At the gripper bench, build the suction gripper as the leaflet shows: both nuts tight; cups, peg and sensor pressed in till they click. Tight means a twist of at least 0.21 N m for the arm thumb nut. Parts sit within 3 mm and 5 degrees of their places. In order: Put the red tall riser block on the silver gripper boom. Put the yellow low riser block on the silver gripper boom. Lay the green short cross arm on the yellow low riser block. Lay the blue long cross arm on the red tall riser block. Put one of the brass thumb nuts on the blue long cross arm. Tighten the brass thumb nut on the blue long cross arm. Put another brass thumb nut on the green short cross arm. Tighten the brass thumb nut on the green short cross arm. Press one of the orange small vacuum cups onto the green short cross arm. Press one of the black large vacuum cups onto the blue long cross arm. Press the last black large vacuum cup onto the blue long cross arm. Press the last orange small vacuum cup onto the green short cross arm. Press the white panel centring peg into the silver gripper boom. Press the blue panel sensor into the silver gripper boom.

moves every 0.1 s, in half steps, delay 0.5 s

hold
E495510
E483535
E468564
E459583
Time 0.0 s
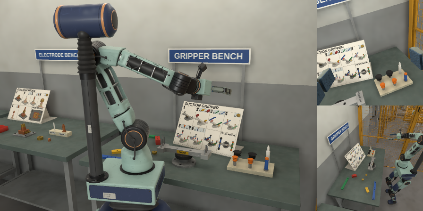C515 R561565552558530576580496441138e439518522

E460580
E472557
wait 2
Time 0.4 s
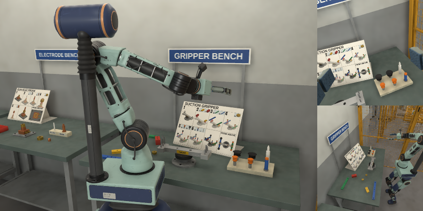C515 R561565552558530576580496441138e439518522

hold
hold
hold
hold
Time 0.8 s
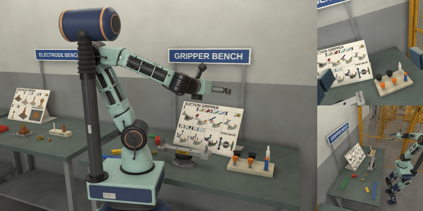C515 R561565552558530576580496441138e439518522

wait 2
R498502505500498500500
R494504513498496501500e503498514
R492506523496494501500e505498528
R490510530496494500500e508498531
R488514535496490501500e511498534
R485516538497488503500e517496538
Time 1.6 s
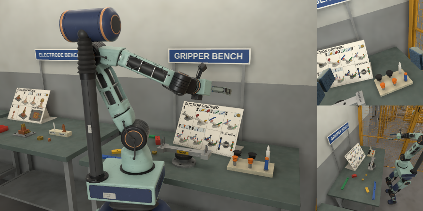C515 R561565552558530576580496441138e439518522

R483522543497486503500e522496545
R480526547496484506500e527496545
R480530547499484509500e533496545
R479532545500484511500e539496543
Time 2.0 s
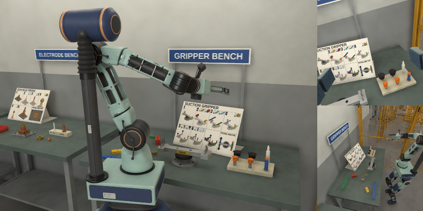C515 R560566555555531578582496443138e440518527

R478532543502482510500e540496540
R478530541504482509500e543498537
R481528538504484511500e543498532
R481526533507486512500e543498526
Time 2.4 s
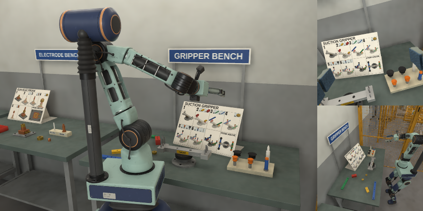C515 R555570566545535582588497453138e445517537

R481520529509488512500e541498522
R482516524508488510500e538498519
R486512519507490508500e533498513
R489510515507492508500e527500509
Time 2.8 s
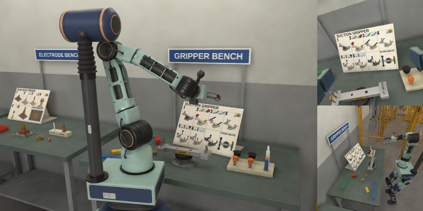C515 R551577575532536588593504464138e453517546

R491506510505494507500e522500506
R494504507504496505500e515500505
R495502504e510500503
Re503500501
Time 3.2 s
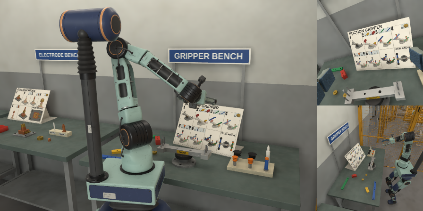C515 R547581582520533592596514474138e462516551

hold
hold
hold
hold
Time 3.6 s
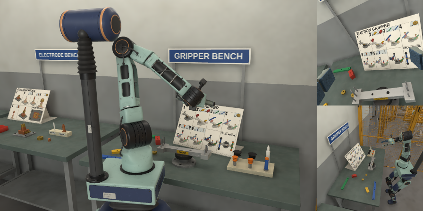C515 R545582585514529595596519480138e467516553

R501500502
R501498504500498500500
R500496506
R500496506499498498500e493498488
R500496511499496498500e493494481
R499492513e496494478
R501492514500496500500e494494479
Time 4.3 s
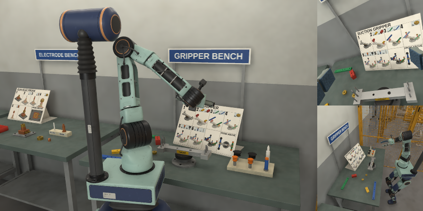C515 R544582585514529595596519480138e467516553

R500492517499496498500e495494476
R503490518499496498500e496492474
R503490523499494498500e499492470
R501490525500494500500e501494470
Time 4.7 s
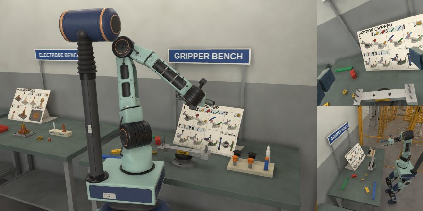C515 R544582587512529595597519482138e466516550

R502490527500494500500e502492467
R503490529500494500500e506492465
R504492533500496500500e510492466
R504494537500494500500e513492469
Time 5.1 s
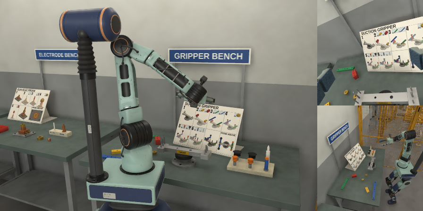C515 R545580590510530595597518485138e465514545

R503496540498494501500e518494469
R505496541498496501500e521496470
R502500544499496503500e526496473
R502504549497494503500e532498477
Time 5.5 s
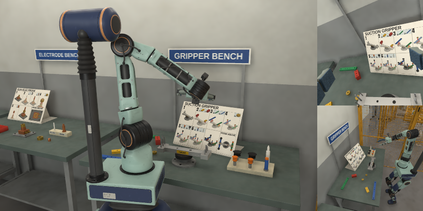C515 R546578597504530595598518490138e466512537

R502506553497494503500e536500482
R501510556497496503500e536500488
R498514561494496502500e538500493
R496518562494496502500
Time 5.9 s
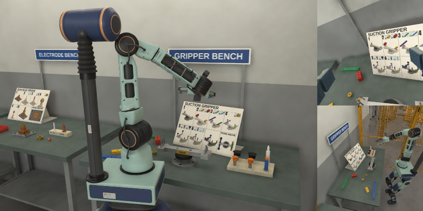C515 R547577605500531595598518494138e471511530

R494524565493496503500
R491528568493498503500
R485532571493498503500e535506523
R481536572490498502500e532508532
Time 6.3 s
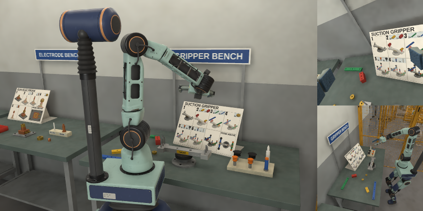C515 R548579617494534594598521498138e479511526

R475542577487496501500e530510538
R471544574489498500500e527512541
R466546572489498500500e522512545
R463546570488498498500e517512547
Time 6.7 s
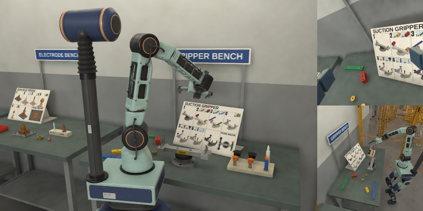C515 R547585632490539592597524500138e489512527

R459548570488498496500e512514551
R454552568488498496500e506516553
R452552562489496494500e500516554
R450548559491496493500e493516552
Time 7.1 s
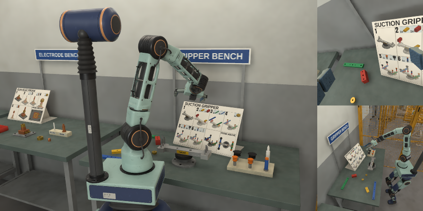C515 R542594649487547587597525501138e497514535

R447546556491498493500e488516552
R445546552490498491500e483516550
R446544547492498490500e481516549
R449540544492498490500e477516546
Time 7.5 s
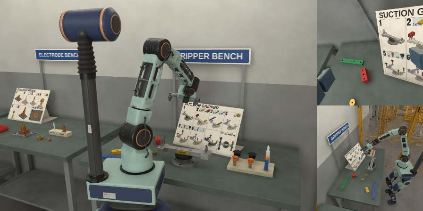C515 R533606664486555582597523501138e500517546

R447538540494498490500e476518542
R448534536494496491500e474516536
R451530533494496491500e473516534
R453526529496498491500e473514530
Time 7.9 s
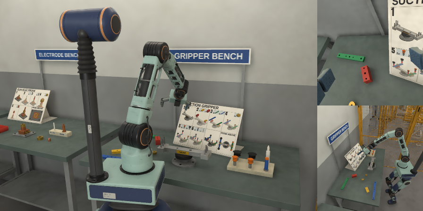C515 R521617677487562577598517503138e498521558

R458526523497498493500e474512526
R462520519499498492500e477510522
R466518518499498492500e480510519
R472514516498498494500e481510516
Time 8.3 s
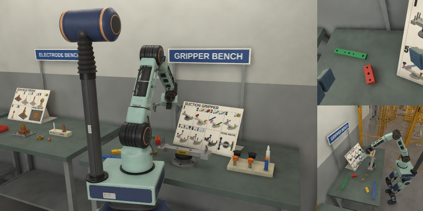C515 R510625686490567573599511504138e493525568

R477512511499498496500e484508513
R482508509
R487504505499500498500
R494502502
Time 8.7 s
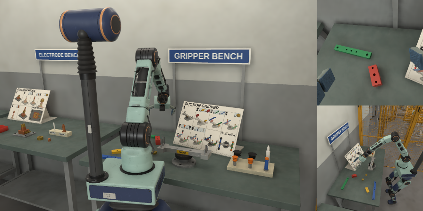C515 R501631692493570571600504506138e487528574

hold
hold
R500504500502500499460
R500522500502500499460
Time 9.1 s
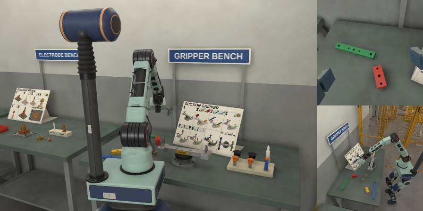C515 R495634695494571570600501508138e484530577

R499546498500500500460
R499566498498498501460e498526533
R499576498500498500460
R498576501502500499460
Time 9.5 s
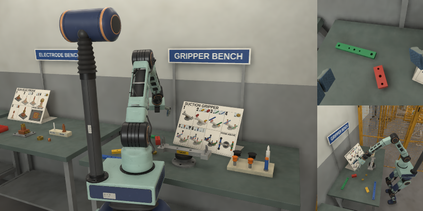C515 R495634695495571570600500507138e483530577

R503570501502502499468
R503560501
R503544501
R500524500
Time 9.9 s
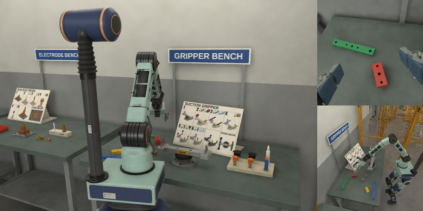C515 R495643695494571571600500508102e486533581

R500508500
hold
R500502500
hold
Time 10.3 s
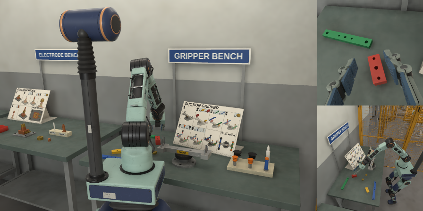C515 R495658695495570571600500508056e478542590

R501506502500498500486
R506518509501496502500
R507534512499496503500
R506548509
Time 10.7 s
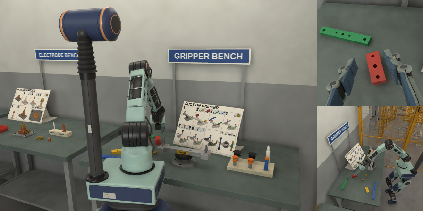C515 R495661695495570572600499508056e477544592

R501550502
R500540500
R500526500
R502512499
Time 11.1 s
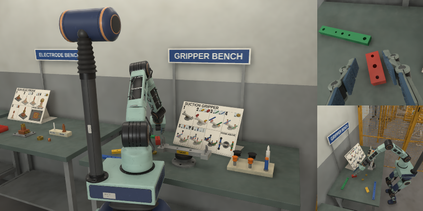C515 R495663696493569572600500509047e478546594

hold
hold
R500500500500500500479
hold
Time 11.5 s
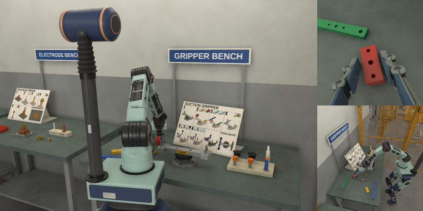C515 R496673697492570571599501510042e478553599

hold
hold
hold
hold
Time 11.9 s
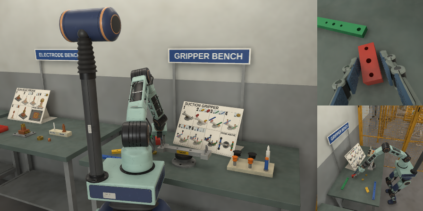C515 R496675697492570571599501510042e478554599

hold
hold
R500488500
R499474498
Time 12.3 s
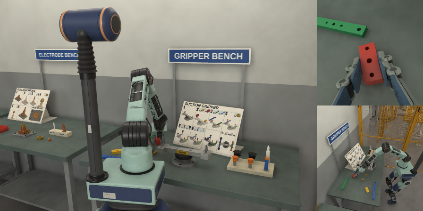C515 R496675697492570571599501510032e478554599

R496450495500504500500
R494432490500508500500
R488418481500514500500
R485414474500520500500
R484410472500524500500
R482410471500526500500
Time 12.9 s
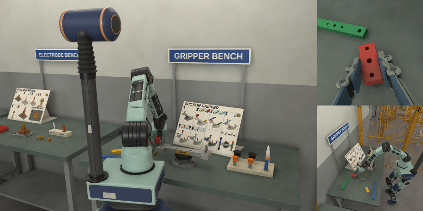C515 R496673697492570571599501510031e478552598

R482412471498526501500
R484414472498526501500
R489428477500522500500
R491442482502518499500
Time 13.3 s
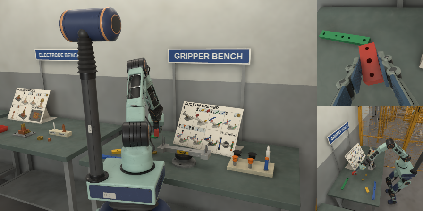C515 R494656693500570572600501499031e473539588

R494460490500512500500
R497474493500506500500
R501488497
hold
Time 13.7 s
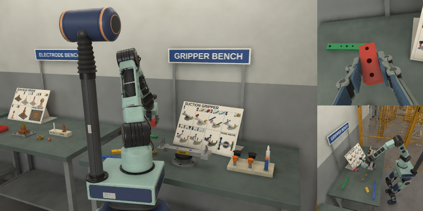C515 R490636687514570570598501480031e465528574

hold
hold
hold
B494496500
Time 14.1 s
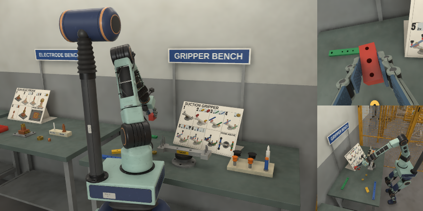C515 R489627685520570568596500471031e460524567

B483489500
B472481500
B462475499
B455471499
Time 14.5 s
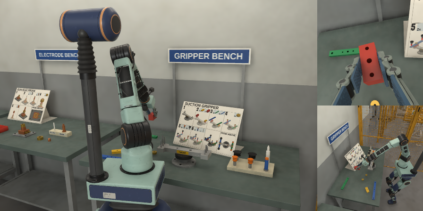C515 R489626684521570569596501471031e460524567

B453469500
B452468500
B455470500
B461474499
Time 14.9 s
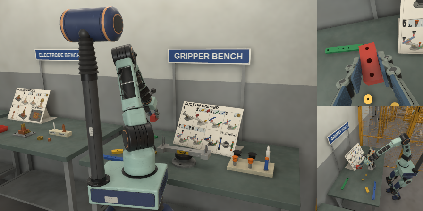C515 R492626677521570568596500471031e463524560

B471480499
B481487500
R499502503499502498500 B492495500
hold
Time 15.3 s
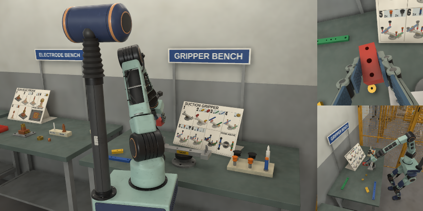C515 R503626652521570569596501470031e473524537

hold
hold
R501496497
hold
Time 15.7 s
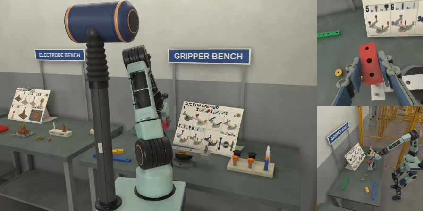C515 R509626639521570569596501470031e479524522

hold
R494514491500508500500
R489526483500514500500
R484530483500518500500
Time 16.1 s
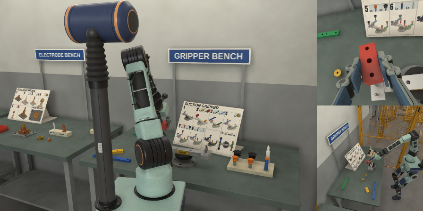C515 R508626639522570568595500470031e478524522

R486528482500516500500
R494522490500510500500
R499516496
hold
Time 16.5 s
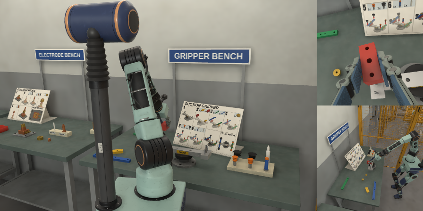C515 R508627638523570568595500468031e476525522

hold
R499500498
hold
hold
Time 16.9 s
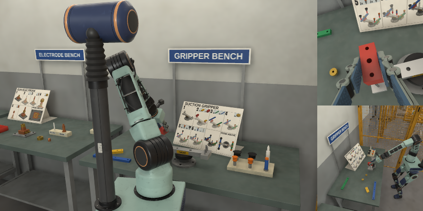C515 R505634635530570565591500458031e464529523

R496500495502498499500
R491500493502496499500
R492504497
R497508499
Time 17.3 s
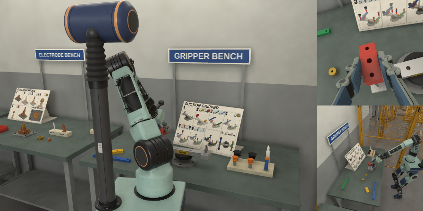C515 R505634635530570565591500458031e463530523

R500512500
R500516500502500499500
R500518500
R503520501
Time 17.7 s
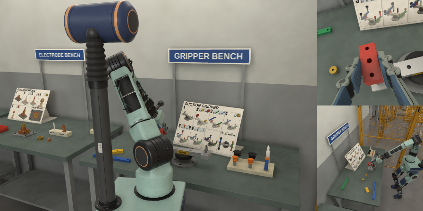C515 R504635634529569566591500460031e462530523

R502514499
R501508497
R502504499
hold
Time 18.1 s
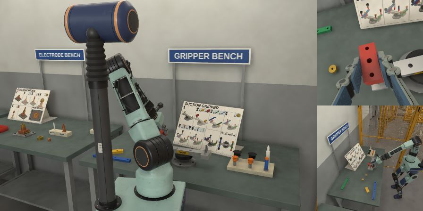C515 R504638634529569567592501460031e459532524

R502504499
hold
hold
R502502499
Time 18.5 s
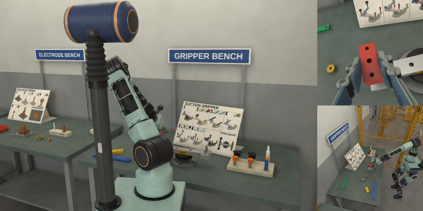C515 R504640635529568567592501460031e457535525

R501498497
R501496497
R502494499
R502498499
R502504499
R502506499
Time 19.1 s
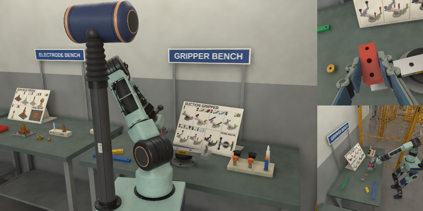C515 R504640635529568567592501460031e457535525

hold
hold
R502492499
R502484499
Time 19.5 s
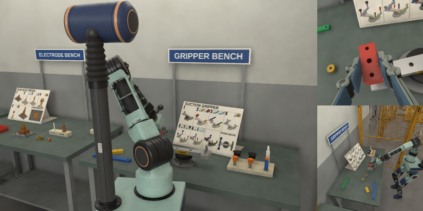C515 R504640634529569567592501460031e458534525

hold
R502498499
hold
R502502499
hold
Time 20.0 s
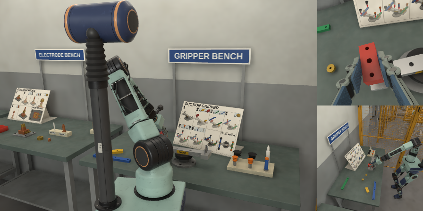C515 R504640634529569567592500460031e457534525

hold
R501500497
R503502497
R503506497
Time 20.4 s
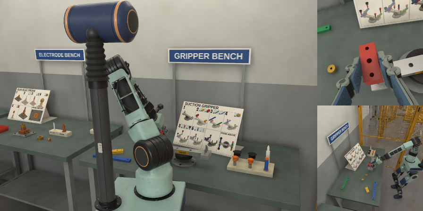C515 R504639635529569567592500460031e458533525

R504510499
hold
hold
R503492497
R503484497
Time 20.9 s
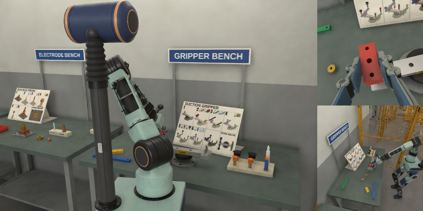C515 R504639634529568567592501460031e458534525

hold
R504498499
hold
hold
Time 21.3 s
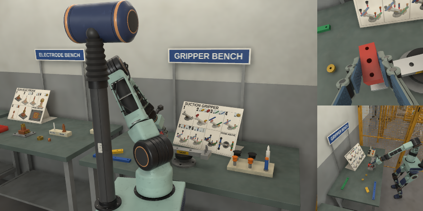C515 R504640634529569567592501460031e457535525

hold
R504502499
R504504499
R504506500
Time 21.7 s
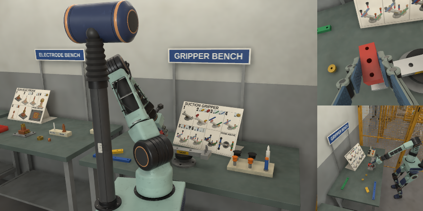C515 R504639634529569567592501460031e458533524

R504508499
R504506499
hold
hold
R504490499
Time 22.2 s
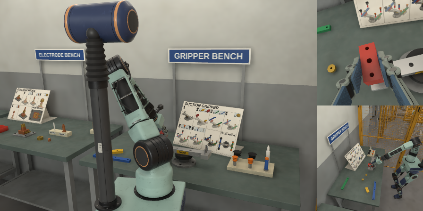C515 R504639634529569567592501460031e458534525

R504482499
hold
R504500499
hold
hold
